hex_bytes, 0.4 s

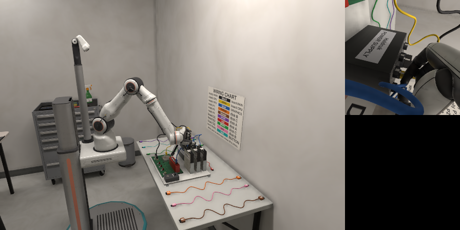R 152 661 1468, 80 46 38, -40 -7 91, 0, tips 21 51 155, 25 82 158, 9 64 89, -14 62 79, -31 60 71. Base. Camera 814, 0 29 96, 100 1 0

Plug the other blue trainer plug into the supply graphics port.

7887FF7CF8138B17FBFFF7F178983E7ED86F8448008007F2800800800800800800800800800
